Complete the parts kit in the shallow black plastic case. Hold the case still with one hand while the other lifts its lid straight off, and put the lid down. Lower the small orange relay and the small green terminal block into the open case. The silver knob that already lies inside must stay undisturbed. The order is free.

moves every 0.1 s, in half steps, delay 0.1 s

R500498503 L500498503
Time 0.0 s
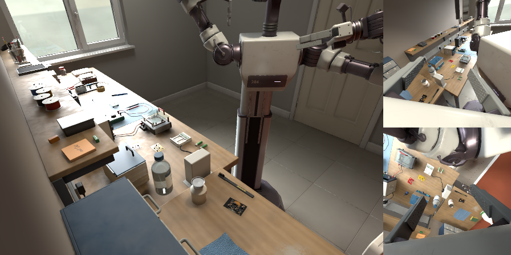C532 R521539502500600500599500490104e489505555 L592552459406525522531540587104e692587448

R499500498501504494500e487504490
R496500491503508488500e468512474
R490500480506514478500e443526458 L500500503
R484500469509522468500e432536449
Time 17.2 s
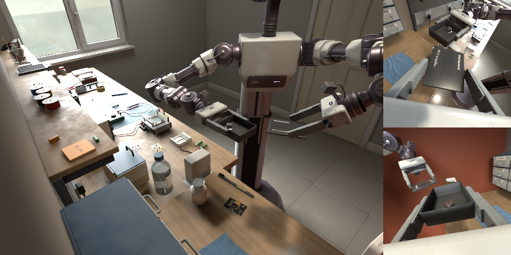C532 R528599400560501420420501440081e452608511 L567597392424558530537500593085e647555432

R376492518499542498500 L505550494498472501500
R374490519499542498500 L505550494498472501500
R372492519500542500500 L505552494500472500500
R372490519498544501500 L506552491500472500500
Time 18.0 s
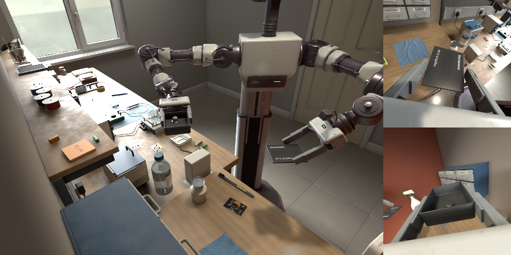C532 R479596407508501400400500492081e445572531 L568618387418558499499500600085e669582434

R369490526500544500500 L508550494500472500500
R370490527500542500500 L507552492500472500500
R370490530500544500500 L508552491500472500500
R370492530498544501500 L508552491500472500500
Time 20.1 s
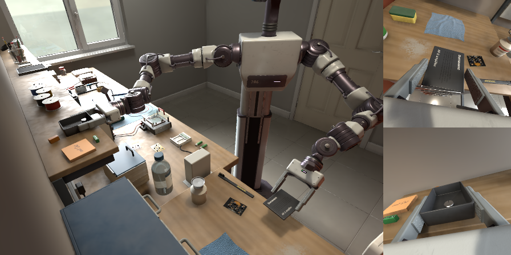C532 R391599418423500437437500577081e445585529 L570665380434557452441500581085e672619447

hold
L502496499
hold
hold
L501498502
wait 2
R502500503500500500515 L484514489
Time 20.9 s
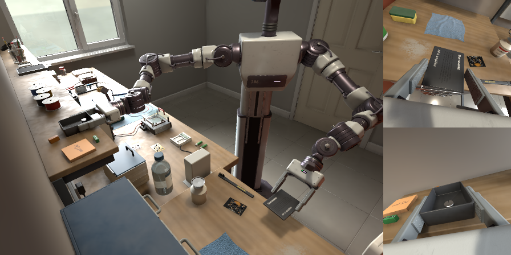C532 R391599418423500437437500577081e445585529 L570665379434557452441500581085e672619447

L468530477
L452544466
L451546462
L460546470
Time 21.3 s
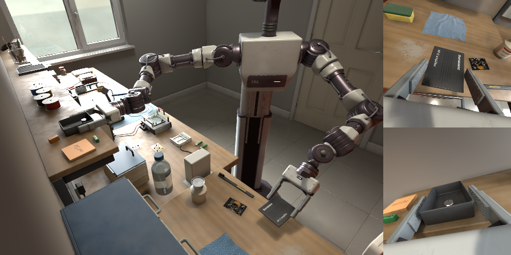C532 R391600418423500437437500577096e445585529 L565670375433557452442500581085e664621445

L476538481
L492522493
hold
hold
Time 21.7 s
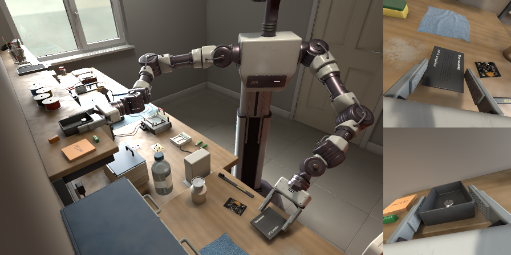C532 R391600418423500437437500577096e445585529 L558678370433557452442500581085e655623443

hold
L501498502
hold
hold
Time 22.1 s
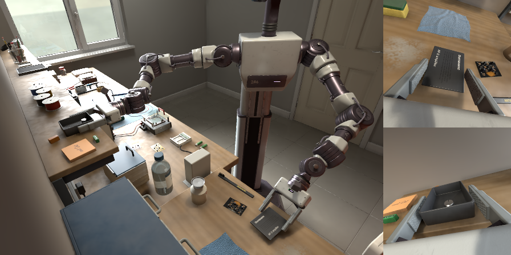C532 R391600418423500437437500577096e445585529 L558678370434557452441500581085e655623443

hold
R504494505
hold
hold
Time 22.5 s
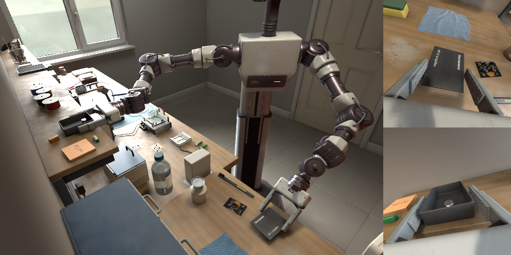C532 R391600418423500437437500577096e445584529 L558678370434557452441500581085e655623443

R501498504
hold
R505484506 L502504503
R509460508 L502516503
R510438507502500499496 L502524503
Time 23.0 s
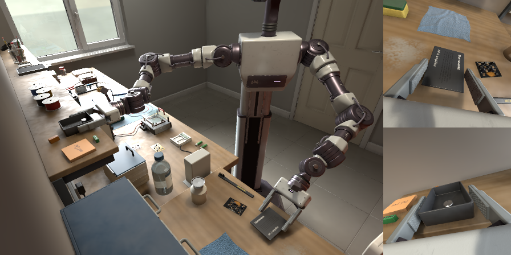C532 R391599418423500437437500577096e445583529 L558678370434557452441500581085e655624444

R511426502505498496500 L502522503
R499438488510494490483 L501512502500498500500
R483464470520490483500
R470492457525488476480 L500504503500500500510
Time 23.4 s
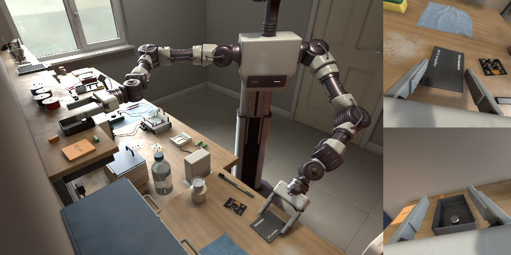C532 R392587417424504436436499576087e445574531 L558682370434557452441500581085e653625444

R468508451528486474500e515618404 L501504502500500500509
R472508449528484474480e527588372
R475506446528484474500e534534352
R479504446526486475479e538484354 L500498503
